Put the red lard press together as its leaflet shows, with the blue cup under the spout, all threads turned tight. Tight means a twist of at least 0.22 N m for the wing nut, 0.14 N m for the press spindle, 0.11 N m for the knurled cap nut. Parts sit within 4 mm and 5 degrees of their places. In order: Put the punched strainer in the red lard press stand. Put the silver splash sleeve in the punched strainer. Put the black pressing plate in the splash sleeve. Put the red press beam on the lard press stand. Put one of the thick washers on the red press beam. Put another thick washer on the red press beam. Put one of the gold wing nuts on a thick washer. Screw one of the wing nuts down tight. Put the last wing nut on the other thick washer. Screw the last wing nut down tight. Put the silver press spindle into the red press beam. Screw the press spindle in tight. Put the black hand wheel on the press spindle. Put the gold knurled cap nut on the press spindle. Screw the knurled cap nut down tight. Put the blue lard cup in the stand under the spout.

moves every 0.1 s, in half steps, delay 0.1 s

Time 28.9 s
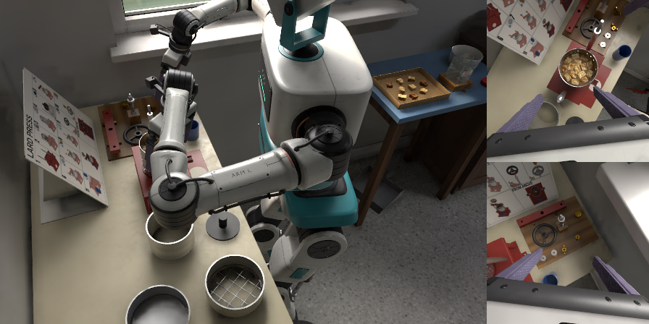C546 R441710545467594508524500597128e514649595 L458701453479597512547500588127e477645372

L545540415498430502500
L545540413498430504500
L547542411498432504500
L537546422498442504500
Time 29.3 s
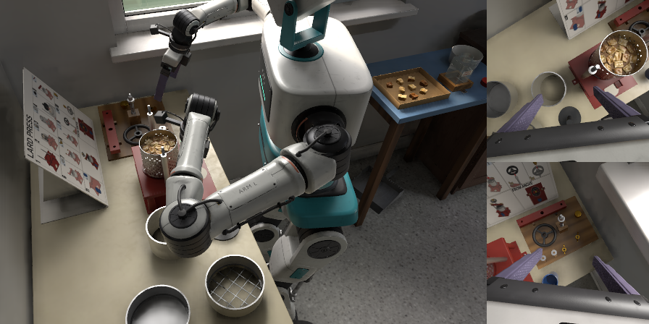C546 R441710545467594508524500597128e514649595 L467710434474596499496500600127e484650361

L521552445500458506500
L504550468500474504500
L495540484
L494526494
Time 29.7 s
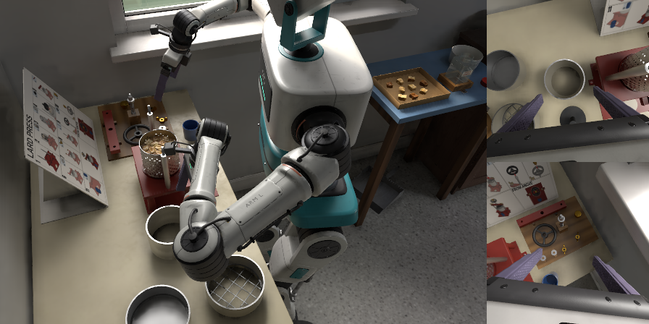C546 R441710545467594508524500597128e514649595 L471720423472596491469499595127e490657354

L498512500
L498502500
hold
hold
L492512493500498500500
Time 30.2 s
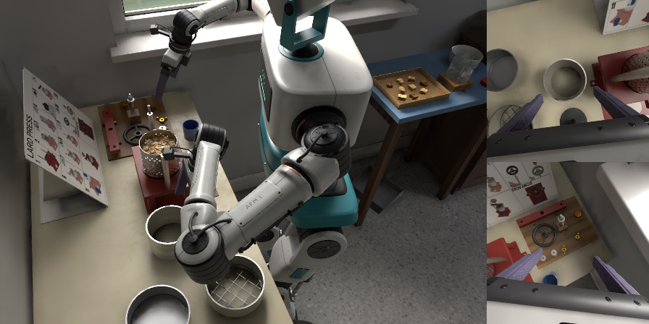C546 R441710545467594508524500597128e514649595 L470723422472596491469500595127e491659353

L485528487
L483544489
L484554493e508518500
L484558495e506516502
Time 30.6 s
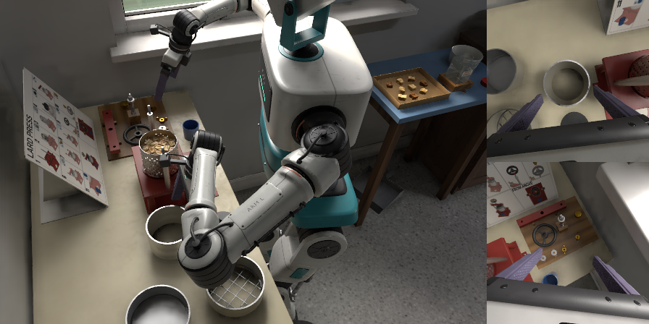C546 R441710545467594508524500597128e514649595 L468728420472596491468500595127e493661352

L484556495
L488542495
L494524498
L498510500
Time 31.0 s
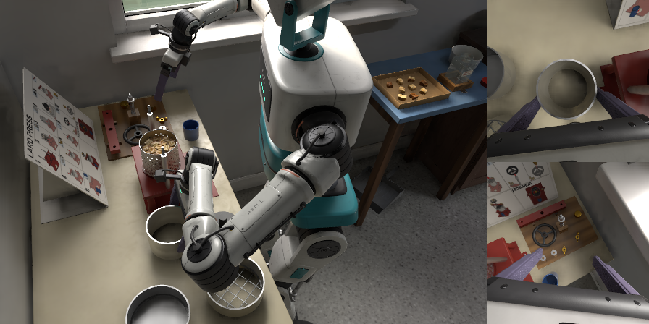C546 R441710545467594508524500597128e514649595 L464740419472596491468500595127e494665352

hold
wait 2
L500498500500500500472
hold
hold
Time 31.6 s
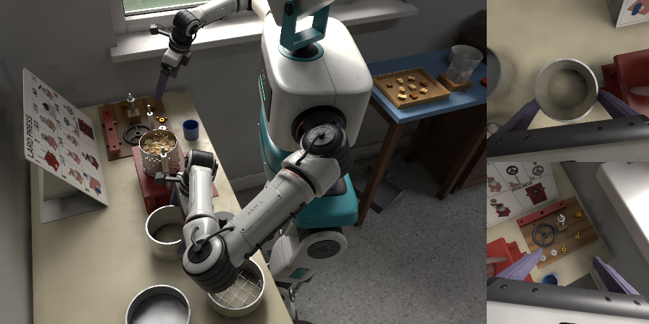C546 R441710545467594508524500597128e514649595 L464741419472596491468500595127e495665352

hold
hold
hold
L500490500
L500472500
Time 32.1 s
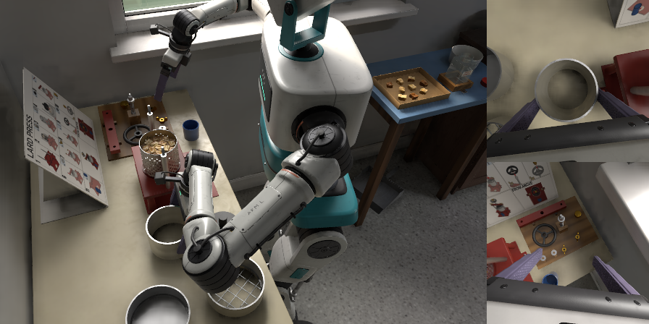C546 R441710545467594508524500597128e514649595 L464741419472596491468500595126e495665352

L498442500
L498414502
L498398506
L499394510498498500500e475448510
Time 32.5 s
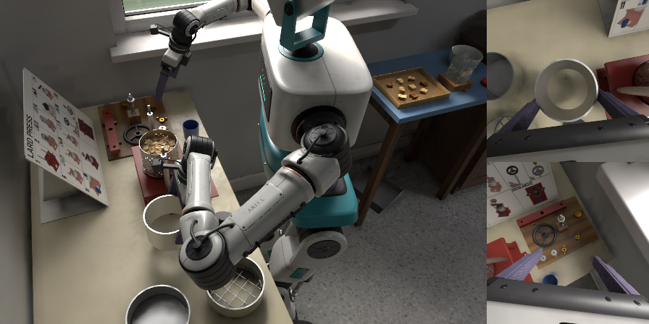C546 R441710545467594508524500597128e514649595 L464727420472596491468499595126e493660351

L497392512e471442518
L495390514e475436514
L495390514e479412513
L495390516500498500500e485392517
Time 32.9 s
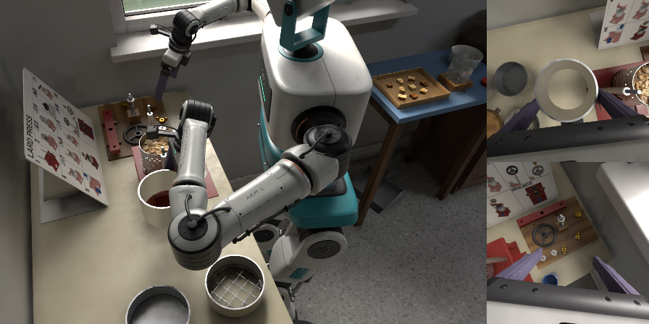C546 R441710545467594508524500597128e514649595 L463703422473596490468500595126e488648354

L495390520e491390523
L494392526500498502500e497398524
L490398535500498502500e500400536
L487404547e495416548
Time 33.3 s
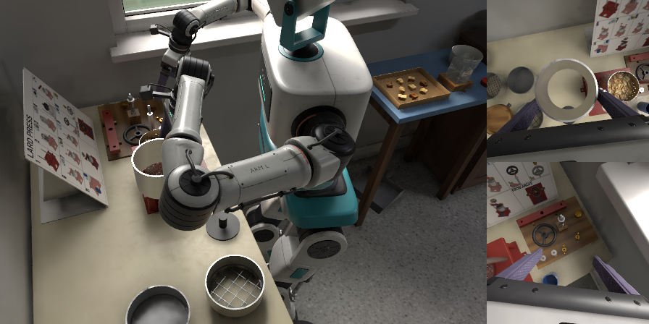C546 R441710545467594508524500597128e514649595 L462680427472596490466500594126e486625358

L483420557500498500500e494428559
L482440565e494436564
L479460575e487454575
L477478588
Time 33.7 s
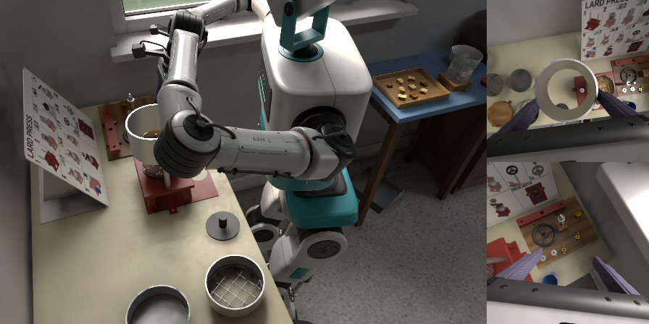C546 R441710545467594508524500597128e514650595 L459664440473596489465501594126e485609371

L474496596500498502500
L472506602
L474518598
L477532586
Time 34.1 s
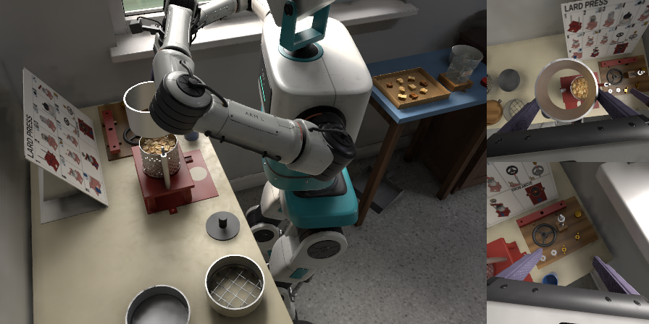C546 R441710545467594508524500597128e514649595 L453664462474596488464501593126e480605392

L482552563502500502500
L488574535502498502500
L495588514
L498588504
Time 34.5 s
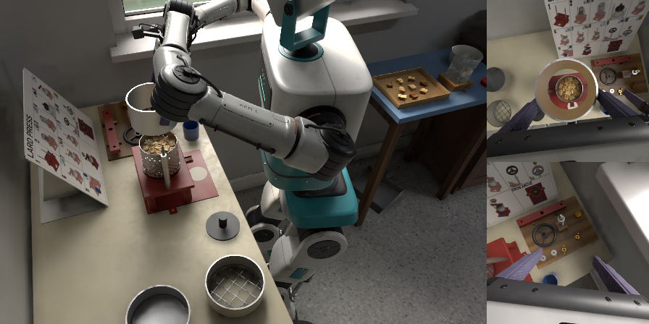C546 R441710545467594508524500597128e514649595 L450677473473596489463501593126e477611406

L502574500
L502552500
L502530500
hold
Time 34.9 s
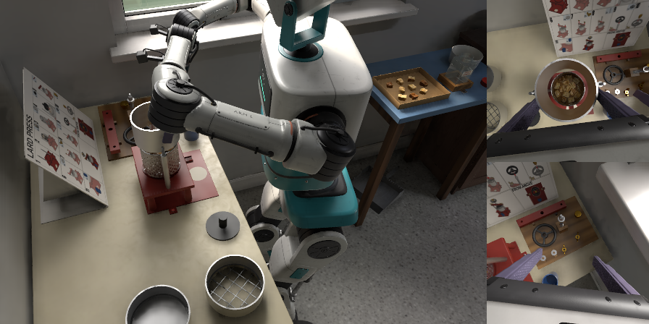C546 R441710545467594508524500597128e514649595 L450692474473596489463500593126e475618406

L500500500
hold
hold
L500502498
L500510498500500502500
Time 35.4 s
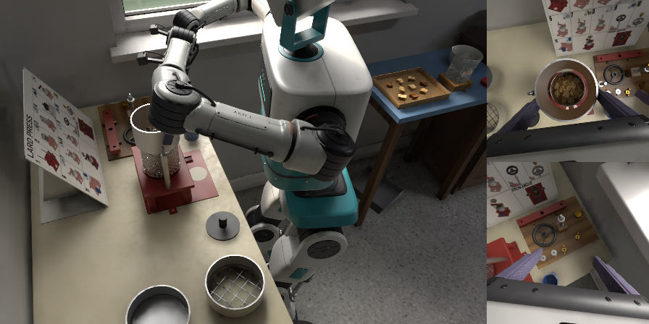C546 R441710545467594508524500597128e514649595 L450693474473596489463500593126e474619407

L500526498
L500538500
L500544500
L502544500
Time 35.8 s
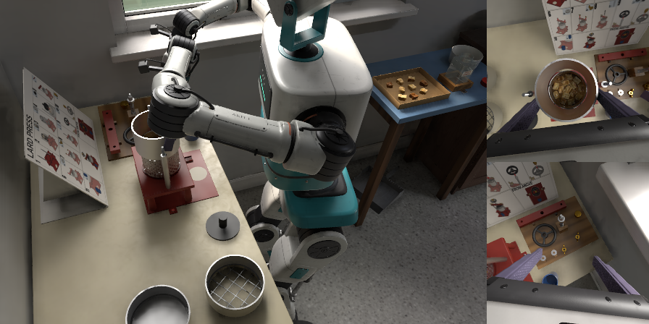C546 R441710545467594508524500597128e514649595 L450700473472596489463500593126e474622407

L500544500
L500544500
L500544500
L502544500
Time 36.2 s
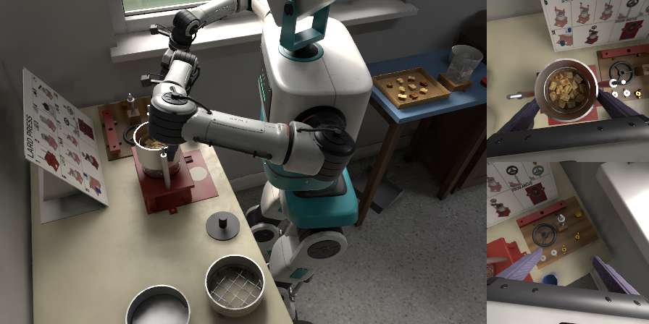C546 R441710545467594508524500597128e514649595 L450710473473596489463500593126e473627407

L500542500
L500540500
L500528500
L502516500
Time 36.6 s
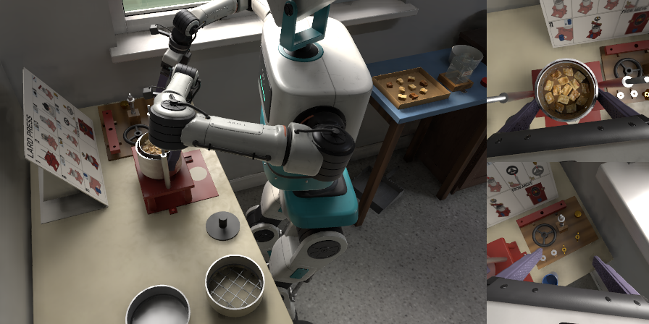C546 R441710545467594508524500597128e514649595 L450719473473596489463500593126e472632409

L500504500
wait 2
L500500500500500500510
hold
L502490502
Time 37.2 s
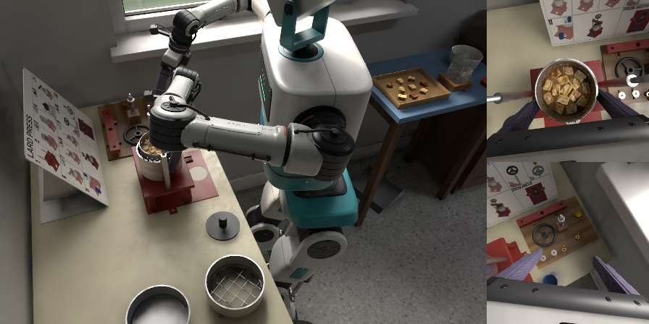C546 R441710545467594508524500597128e514649595 L450721473472596489463500593126e472633409

L508472504
L516446507
L525418509
R505498490500496500494 L528406496
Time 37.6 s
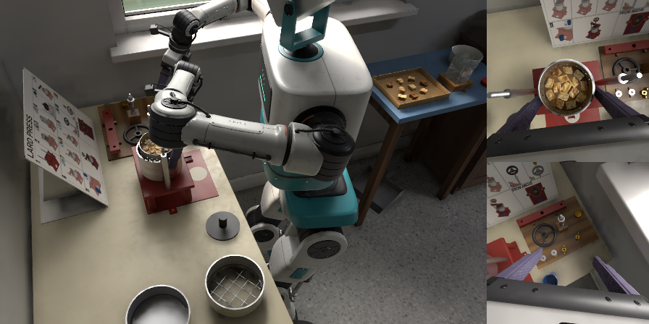C546 R441710545467594508524500597128e514649595 L452714474472595489463500593128e472630409

R514498473502492498500 L526412470498502500500
R527496446504484496460 L520424439
R541492417504472492460 L518434409500502500500
R552490397503462490460 L517442391500502500500e525462390
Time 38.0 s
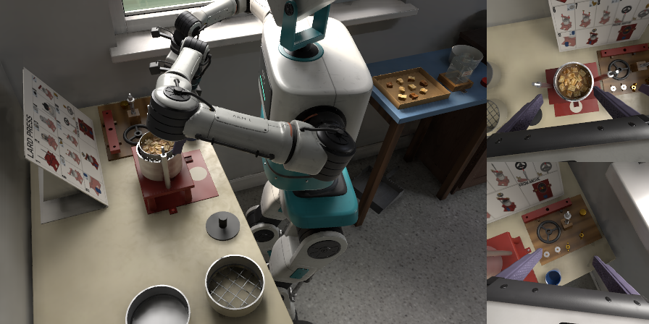C546 R444710539468594507517499599128e511651594 L457695468471595489464500593128e474619401

R557492386505454490460 L517446385498502500500e535466388
R561492382505446488462 L517450385498502500500e545476387
R563492382505440488500 L519456381498502500500
R561490382503436488500e415512427 L519462379498502500500
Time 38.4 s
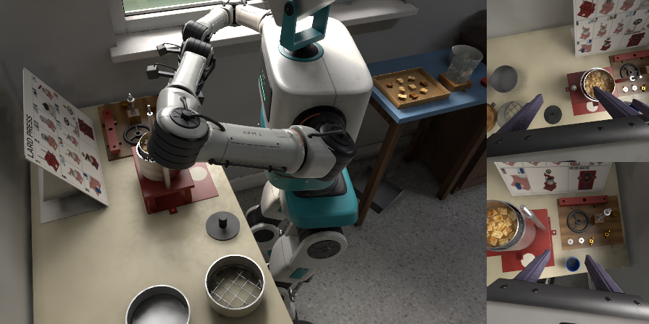C546 R456708515474597500483495598082e496660584 L461683444470595490466499594128e481612375

R563490380501434490500e417486427 L518468377496502500500
R563492382499434490500e421476419 L518474375496502500500
R563496382498432492500 L518478375498502500500
R561502380496432494500 L520486373498502500500
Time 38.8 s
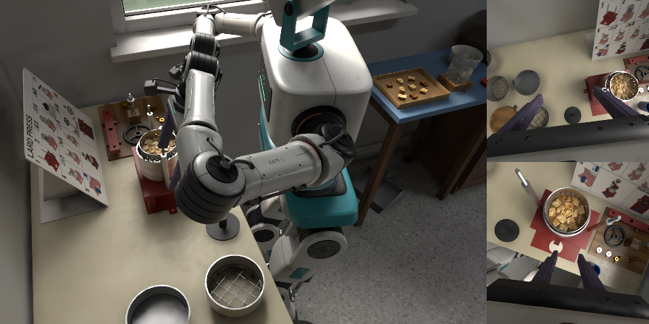C546 R470706489483598492437496578050e477659567 L464675417468594490468499595128e498613350

R561510380494434494500 L520492373498502500500
R561520384492436496500 L519496381
R559530388490440499500 L516500397498500500500
R555542392490444501500 L513502419
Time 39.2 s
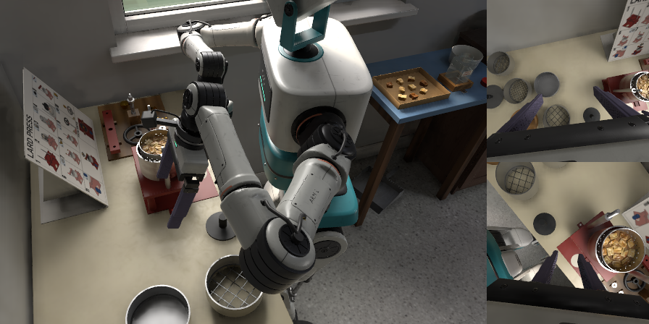C546 R483708463493598483407500537050e466663543 L468673390468594491470499595128e522624330

R554554396490450501500 L509502443498500500500
R545564411490458501500 L504500468
R530570432490468501500 L501500486
R515564457492480500500
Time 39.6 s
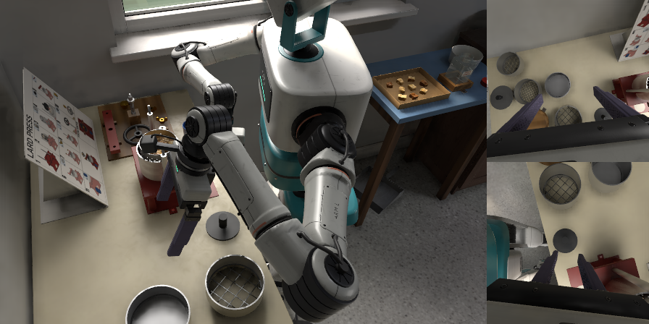C546 R494719440501597476400501499050e465670525 L470673377467594490470499595128e535630326

R507550478496490500500
R501532490
hold
hold
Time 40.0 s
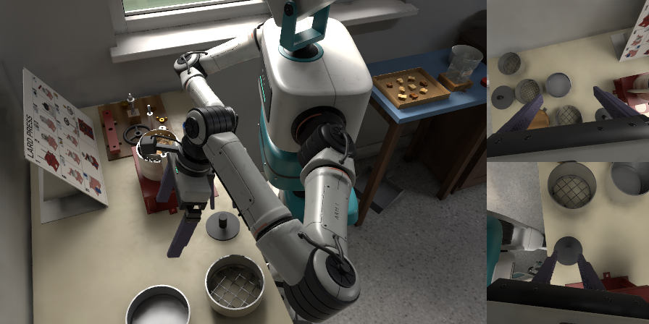C546 R497730434503596473401500489050e468675521 L470673377467594490470500595128e536630326

hold
hold
R498516496
R498530492
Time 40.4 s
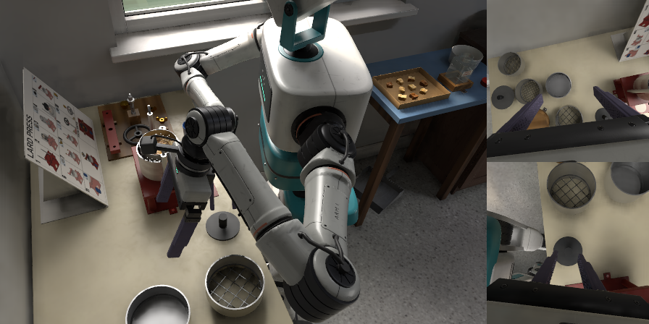C546 R496730434503596473401500489050e468675522 L470673377467594490470500595128e535630326

R499536490498500500500
R499536490
R502536492
R501534490
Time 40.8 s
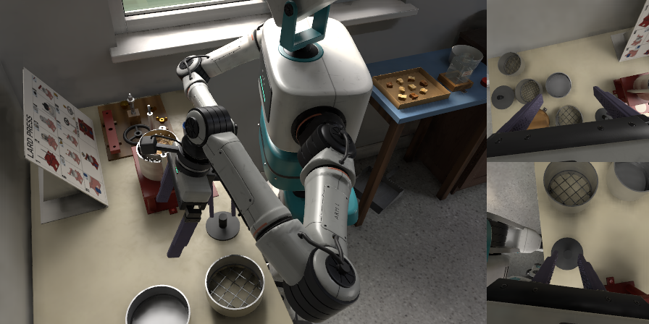C546 R496738432503596472401500489050e470679522 L470673377467594490470500595128e535630326

R502526492
R500520494
R500510498
hold
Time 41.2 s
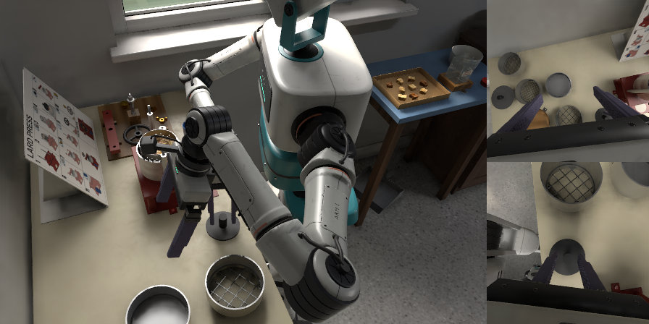C546 R496744430503596472401500489050e471681520 L470673377467594490470500595128e535630326

hold
R500502498
R500502498500502502460
hold
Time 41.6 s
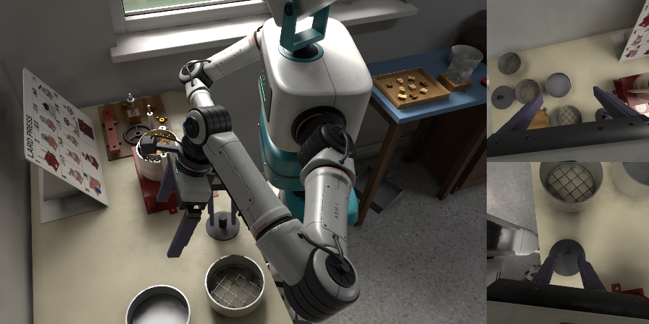C546 R496744430503596472401500490050e471681520 L470673377467594490470500595128e535630326

R502500500500500500500
hold
hold
hold
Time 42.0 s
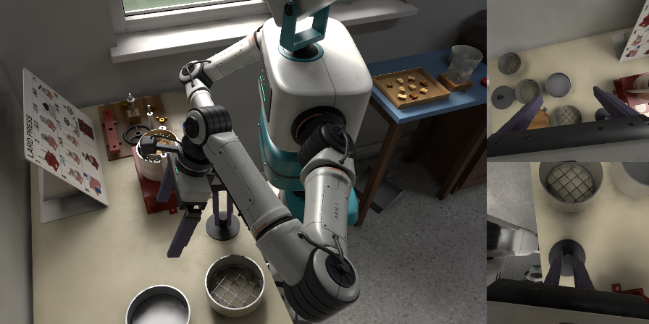C546 R496744430502596472401500490024e471682520 L470673377467594490470500595128e535630326

R500498500
R500482500
R500460500500502500500
R496430506502508500500
R495408520502518500500
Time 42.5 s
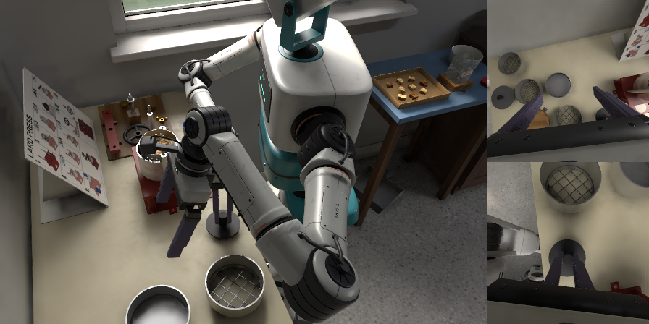C546 R496741430502596473400500491024e471680520 L470673377467594490470500595128e535630326

R488400541502528500500
R482402561504534500500
R476404574504538500500
R474408574502542500500e479442545
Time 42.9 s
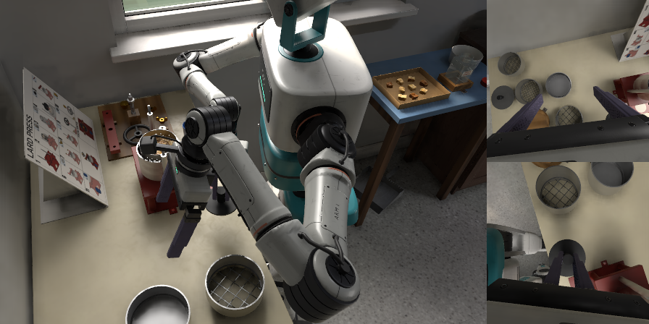C546 R494721439498597475400500510024e467673523 L470673377467594490470500595128e536630326

R468414570502544500500e477422550
R460422567502542500500e481406557
R452430559502540500500e491424557
R443438554500540502500e501446556
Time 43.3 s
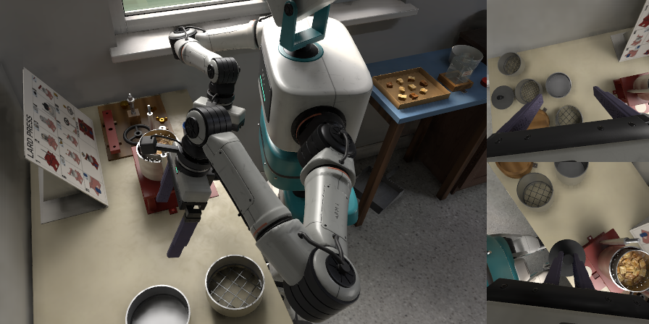C546 R488702454491597478408500540024e463657534 L470673377467594490470500595128e536630326

R431448548500538502500e508436560
R421456545500538502500e512442559
R410462538498538502500e515468547
R404472532498536504500e512486539
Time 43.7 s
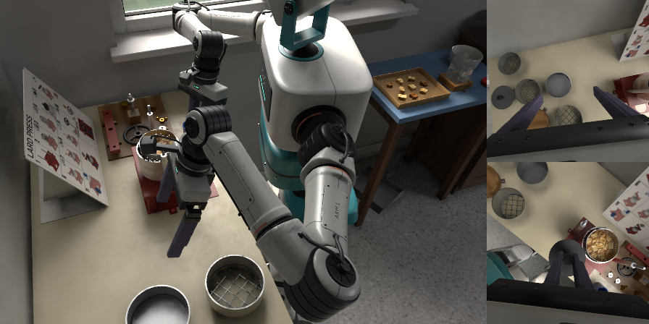C546 R473691465484597482424499565024e464645547 L470673377467594490470500595128e536630326

R399482524498532504500e510490525
R403492518496530504500
R427510511496522504500
R456534507498514502500
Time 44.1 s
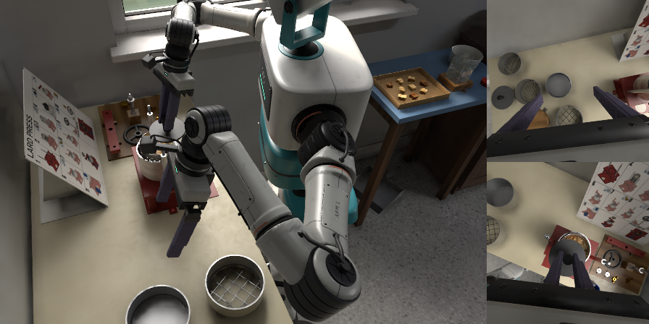C546 R452687471478596485442500582024e466643553 L470673377467594490470500595128e536629326

R480536503500508502500
R496530500
R502516500
hold
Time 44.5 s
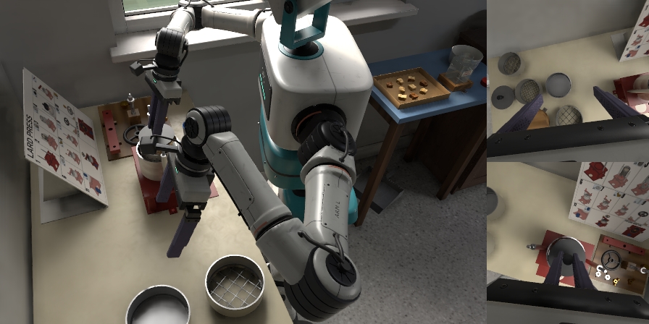C546 R446695472476596486448500586024e467647554 L470673377467594490470500595128e536629326

hold
hold
R502500498
R502506498
R502514498
